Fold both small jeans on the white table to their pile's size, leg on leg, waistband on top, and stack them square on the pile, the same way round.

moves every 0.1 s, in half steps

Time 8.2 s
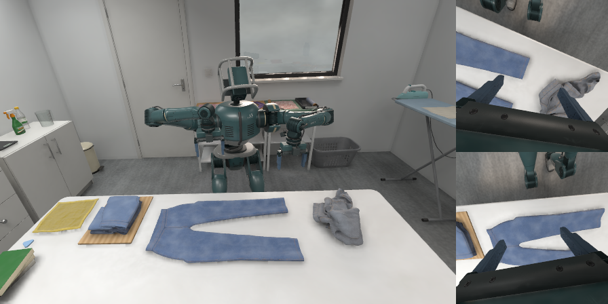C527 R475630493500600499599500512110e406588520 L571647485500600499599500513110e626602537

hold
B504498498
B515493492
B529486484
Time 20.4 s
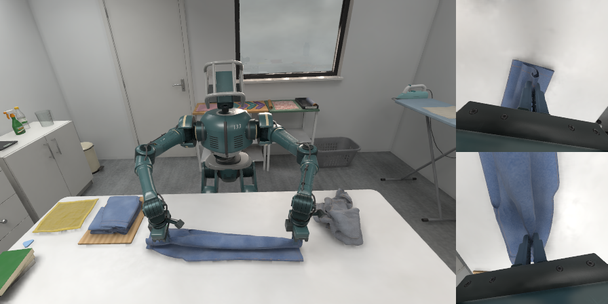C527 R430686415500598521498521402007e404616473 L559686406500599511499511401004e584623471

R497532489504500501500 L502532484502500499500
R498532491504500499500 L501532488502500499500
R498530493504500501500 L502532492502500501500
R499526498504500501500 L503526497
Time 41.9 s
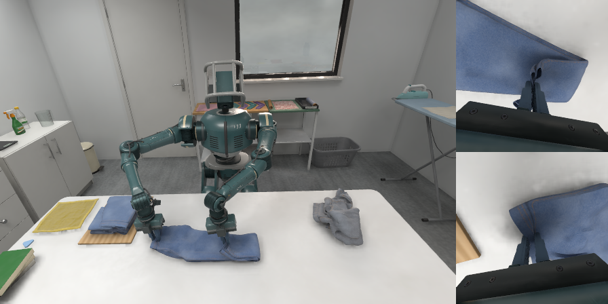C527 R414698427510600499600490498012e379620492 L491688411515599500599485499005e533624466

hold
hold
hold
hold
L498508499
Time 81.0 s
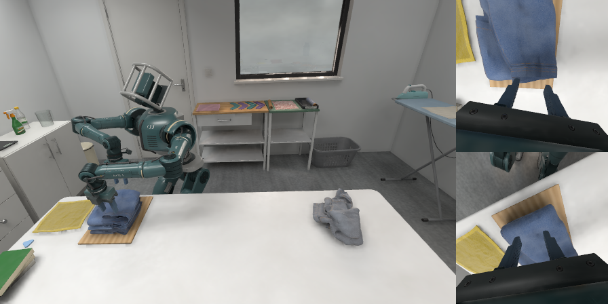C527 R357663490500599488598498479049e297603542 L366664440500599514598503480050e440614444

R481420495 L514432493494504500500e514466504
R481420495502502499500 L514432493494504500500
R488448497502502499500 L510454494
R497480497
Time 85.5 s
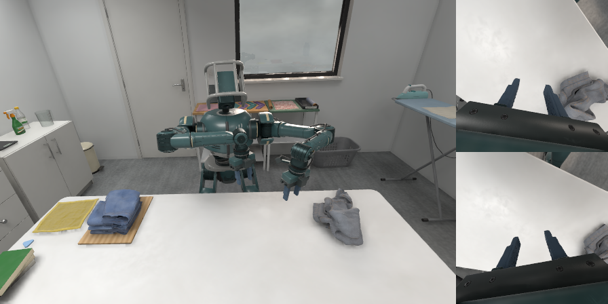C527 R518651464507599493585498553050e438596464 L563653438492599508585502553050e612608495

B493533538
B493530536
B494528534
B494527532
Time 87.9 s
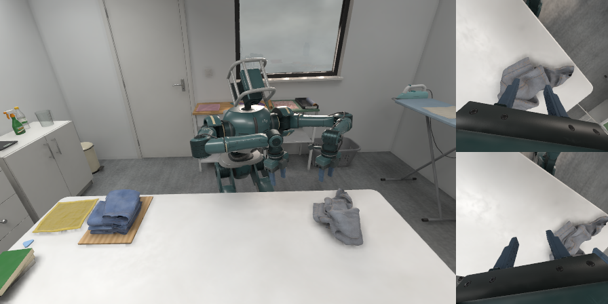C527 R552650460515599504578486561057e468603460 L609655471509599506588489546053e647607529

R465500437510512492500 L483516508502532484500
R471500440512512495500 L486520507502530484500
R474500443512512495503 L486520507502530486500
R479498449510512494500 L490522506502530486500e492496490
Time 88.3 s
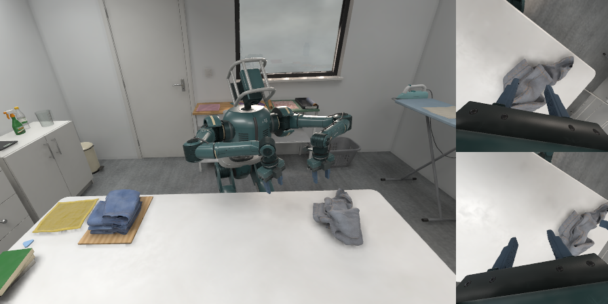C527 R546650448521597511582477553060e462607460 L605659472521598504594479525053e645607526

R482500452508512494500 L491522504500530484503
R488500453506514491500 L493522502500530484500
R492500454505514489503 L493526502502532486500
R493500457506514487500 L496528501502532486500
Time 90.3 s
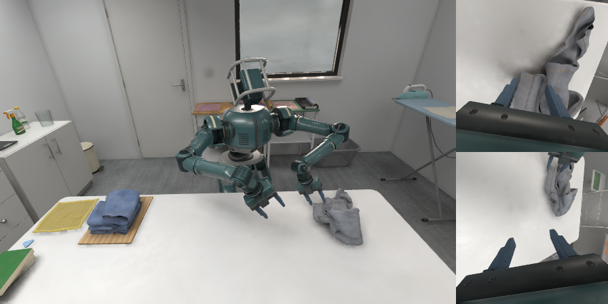C527 R540653416557582509581443513070e453618461 L606692471547587482581450469056e641618519

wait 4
L500498500
hold
hold
hold
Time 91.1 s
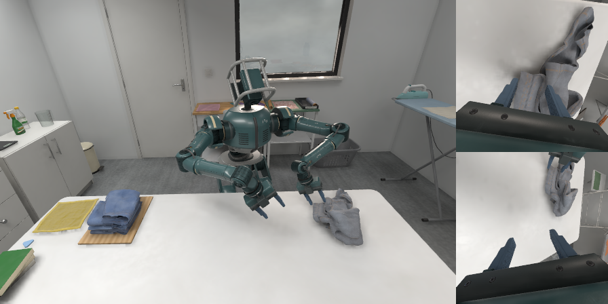C527 R540653416557582509581443513070e453618461 L606692471547587482581450469056e641618519

L492504500
L484510500
L485514500
L496516499500500500494
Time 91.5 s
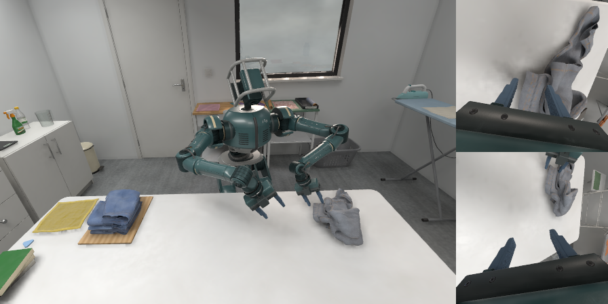C527 R540653416557582509581443513070e453618461 L604694471547587483581450469056e639619517

L502514499
L507508498500500500493
L507504498500500500494
L507502498500500500493
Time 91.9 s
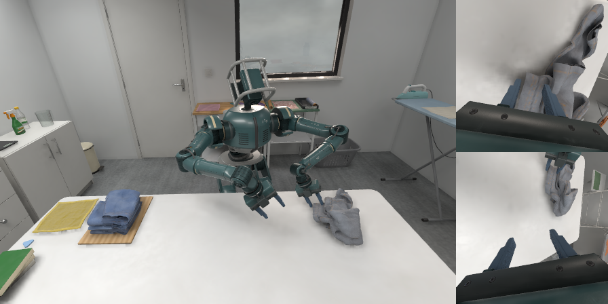C527 R540653416557582509581443513070e453618461 L605696471547587483581450469040e639620517

L507504498
L507504498500500500493
L507504498
L507502498498500499493
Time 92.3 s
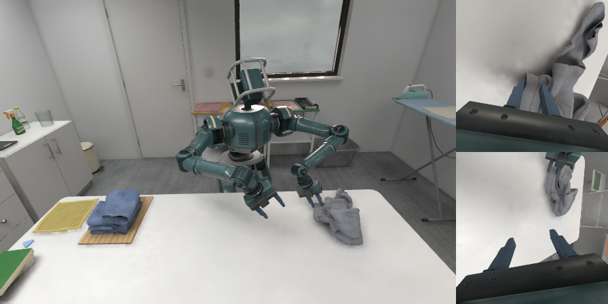C527 R540653416557582509581443513070e453618461 L606696470547587483581450469027e640621518

L507502498
L507504498500500500494
L507504496
L507504498500500500494
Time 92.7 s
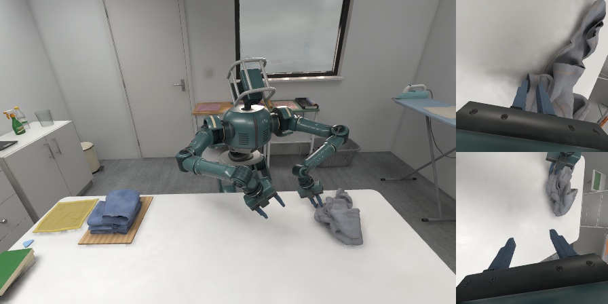C527 R540653416557582509581443513070e453618461 L608697469547587482581450469014e640621518

L507504498
L507504498500500500495
L502502499
L500502500500500500503
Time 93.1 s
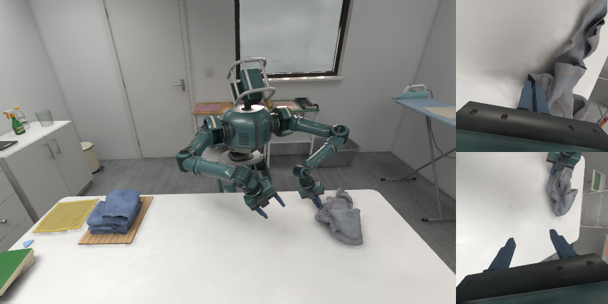C527 R540653416557582509581443513070e453618461 L609698469547587482581450469007e641621519

L498500501500500500497
L500500500500500500497
L500500500
L500500500500500500497
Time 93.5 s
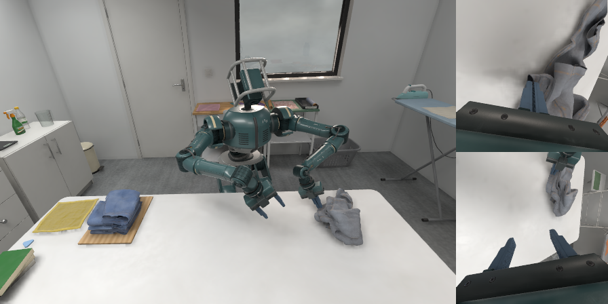C527 R540653416557582509581443513070e453618461 L608697469547587482581450469002e641621519

hold
hold
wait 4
L498488499
L494474500501500502500
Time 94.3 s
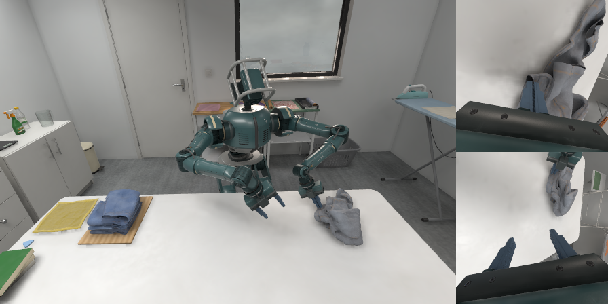C527 R540653416557582509581443513070e453618461 L608696469547587482581450469002e641621519

L491464502501500504500
L489460501501500504500
L487458501501500502500e500472500
L484454500501500502500
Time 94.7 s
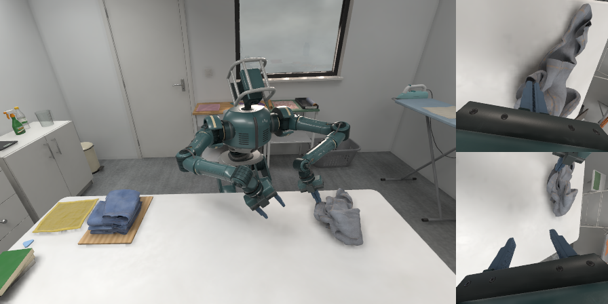C527 R540653416557582509581443513070e453618461 L606687470544588483582453469002e641617519

L481450501501498502500
L479446501503496505500
L476440498502494507500
L472436497502494507500
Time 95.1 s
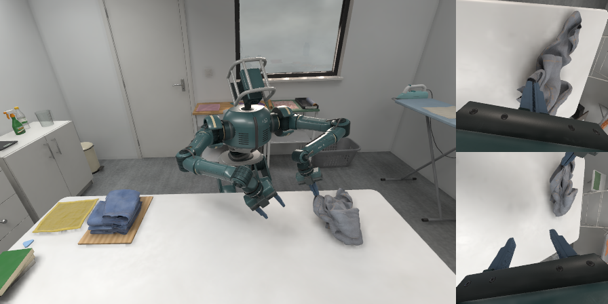C527 R540653416557582509581443513070e453618461 L601676470541590486585456471002e640611519

L468432497501494504500
L466430497501494504500
L464428494503494505500e479464486
L466428495503494505500e474448489
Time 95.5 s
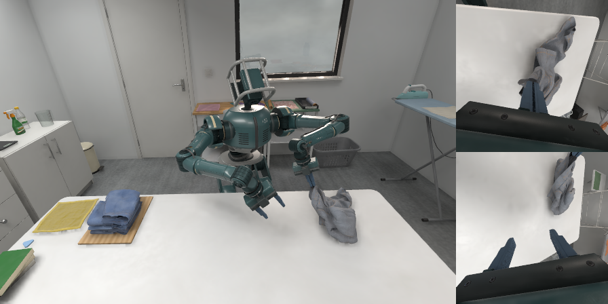C527 R540653416557582509581443513070e453618461 L594661469539592488588460474002e637605516

L464428496501494504500e473438493
L464430496500494506500e472444495
L466430495501492504500e470442496
L468432496501492502500e468444497
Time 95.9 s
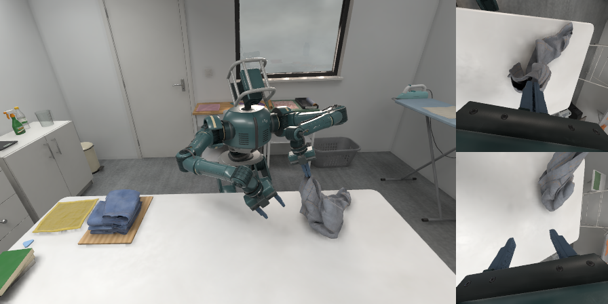C527 R540653416557582509581443513070e453618461 L587646468536593491590463478002e631593515

L468432496501492502500e462436502
L468434497501492502500e461438506
L466432495499492502500e458438509
L466432495499492502500e459448507
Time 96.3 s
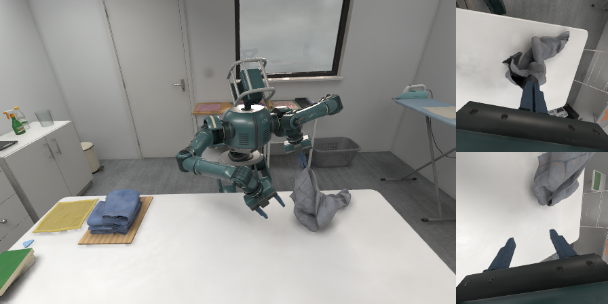C527 R540653416557582509581443513070e453618461 L580632467535593493592464483002e623580516

L466432495499492502500e459454506
L466432497499492502500e456450509
L466432495499492502500e451450512
L468436496499494502500e450452516
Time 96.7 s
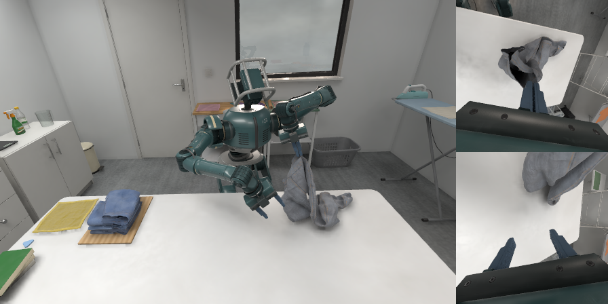C527 R540653416557582509581443513070e453618461 L573618466534594495593465488002e613570517

L478460496499496502500e466470511
L492484500e486488507
Le499498502
hold
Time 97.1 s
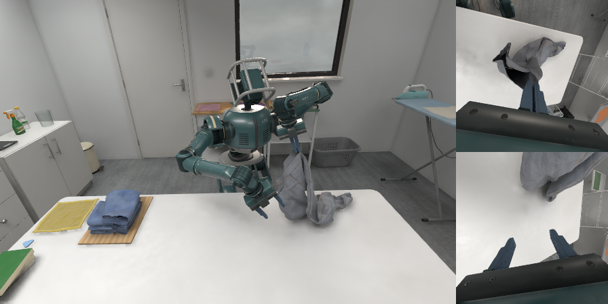C527 R540653416557582509581443513070e453618461 L571615466534594496593466489002e609566519

hold
hold
hold
hold
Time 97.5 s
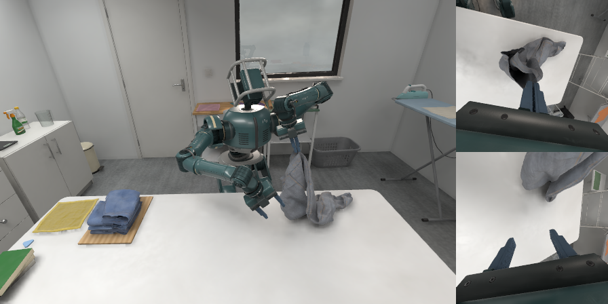C527 R540653416557582509581443513070e453618461 L571615466534594496593466489002e609566519

hold
hold
hold
hold
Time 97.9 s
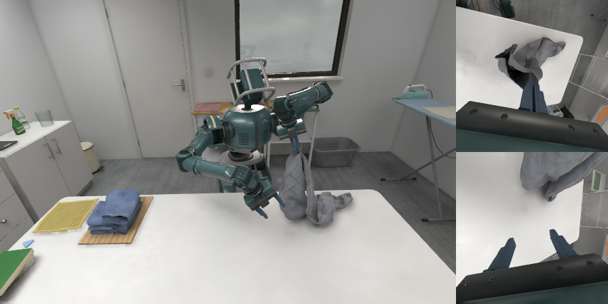C527 R540653416557582509581443513070e453618461 L571615466534594496593466489002e609566519

hold
hold
hold
hold
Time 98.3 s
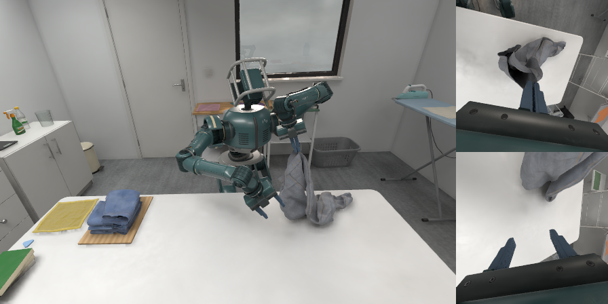C527 R540653416557582509581443513070e453618461 L571615466534594496593466489002e609566519

hold
hold
hold
hold
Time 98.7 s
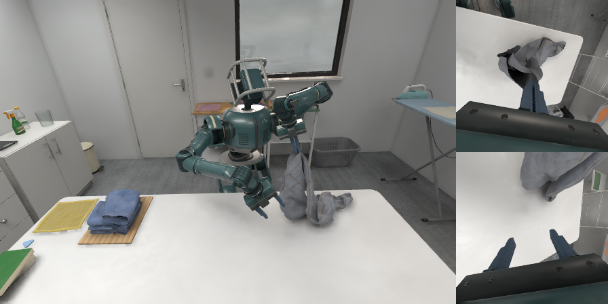C527 R540653416557582509581443513070e453618461 L571615466534594496593466489002e609566519

hold
hold
hold
hold
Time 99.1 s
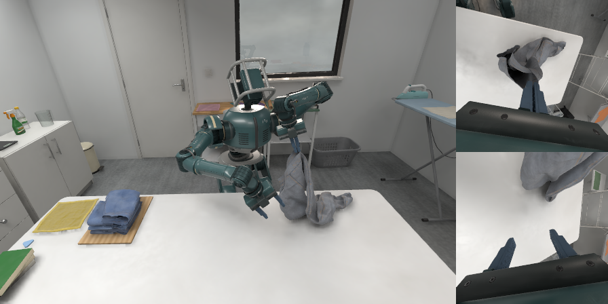C527 R540653416557582509581443513070e453618461 L571615466534594496593466489002e609566519

hold
hold
hold
hold
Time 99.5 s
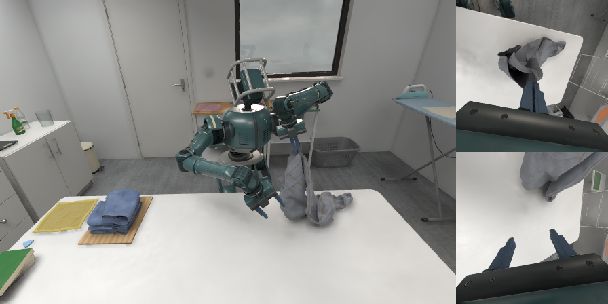C527 R540653416557582509581443513070e453618461 L571615466534594496593466489002e609566519

hold
hold
hold
hold
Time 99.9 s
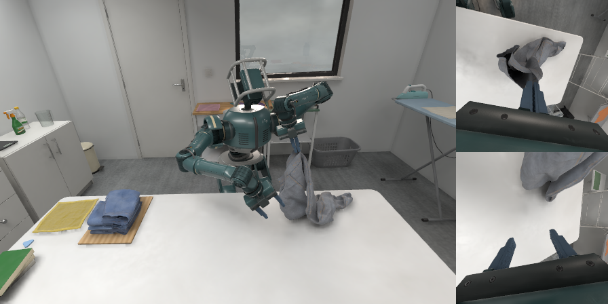C527 R540653416557582509581443513070e453618461 L571615466534594496593466489002e609566519

hold
hold
hold
hold
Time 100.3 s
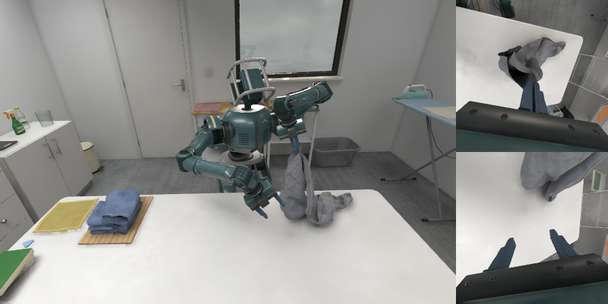C527 R540653416557582509581443513070e453618461 L571615466534594496593466489002e609566519

hold
hold
hold
hold
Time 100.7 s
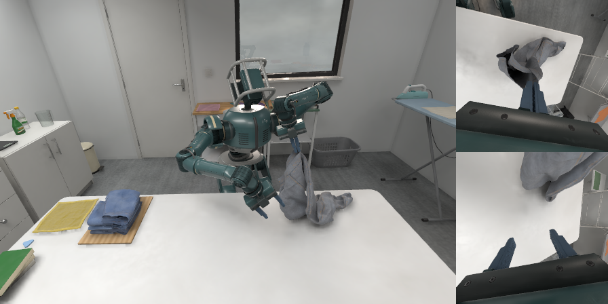C527 R540653416557582509581443513070e453618461 L571615466534594496593466489002e609566519

hold
hold
hold
hold
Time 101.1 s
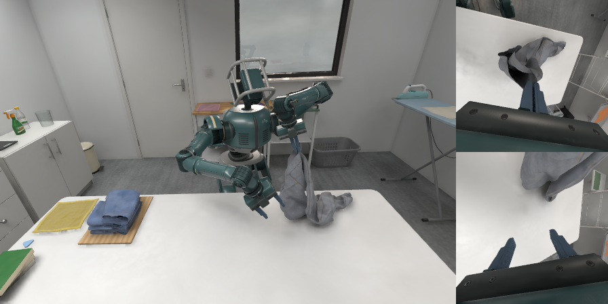C527 R540653416557582509581443513070e453618461 L571615466534594496593466489002e609566519

hold
hold
hold
hold
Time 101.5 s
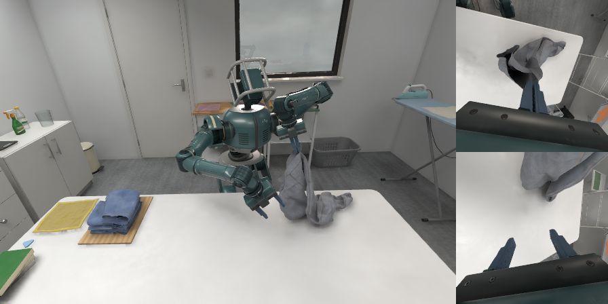C527 R540653416557582509581443513070e453618461 L571615466534594496593466489002e609566519

hold
hold
hold
hold
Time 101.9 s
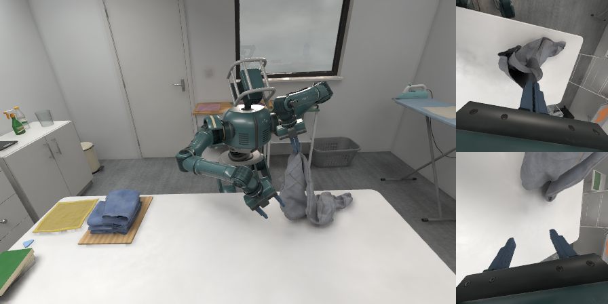C527 R540653416557582509581443513070e453618461 L571615466534594496593466489002e609566519

hold
hold
hold
hold
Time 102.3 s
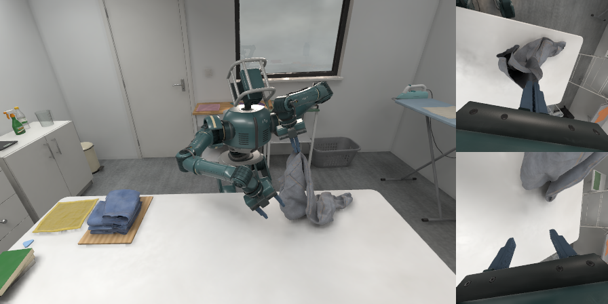C527 R540653416557582509581443513070e453618461 L571615466534594496593466489002e609566519

hold
hold
hold
hold
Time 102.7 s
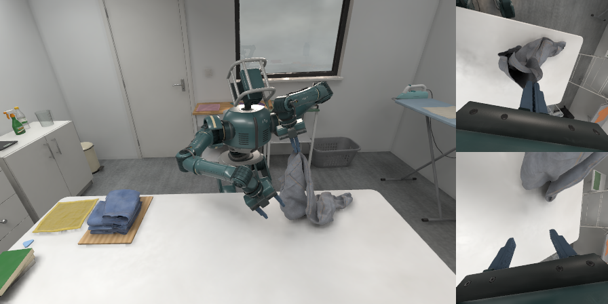C527 R540653416557582509581443513070e453618461 L571615466534594496593466489002e609566519

hold
R484504514507510496500
R467508530517522492500
R457512536521528491500
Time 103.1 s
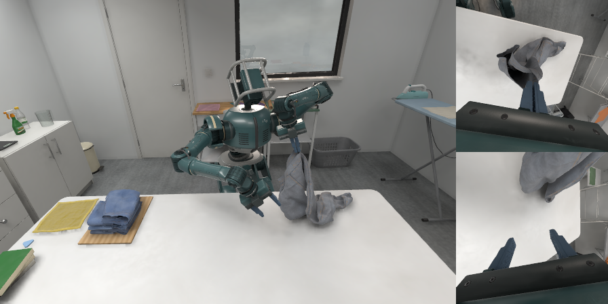C527 R536654420560579509579439501070e447619463 L571615466534594496593466489002e609566519

R461512535521526491500
R463510536519526491500
R463510536520526489500
R466510534520526489500e438504537
